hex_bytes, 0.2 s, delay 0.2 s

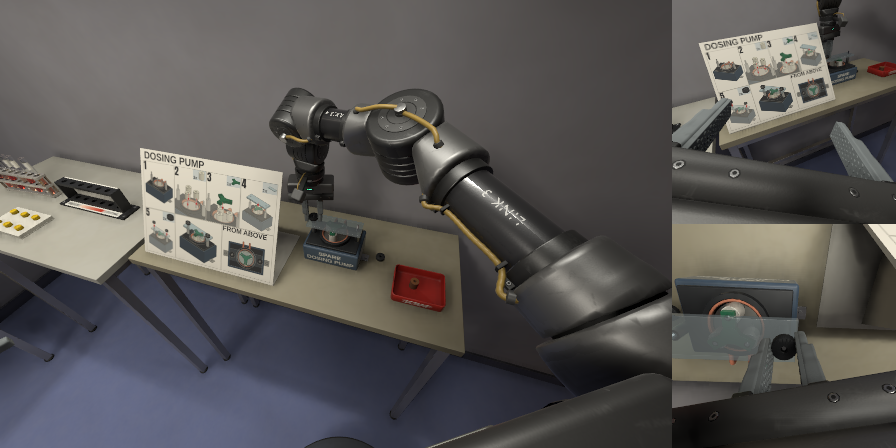R -61 480 527, 0 100 0, -100 0 2, 25. L -549 385 190, 59 15 79, 73 34 -60, 110. Head -14 44. Camera 1468, 0 70 72, 100 0 0

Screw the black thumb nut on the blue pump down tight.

80580A80680A8007CCAEA800800801800800800000800800
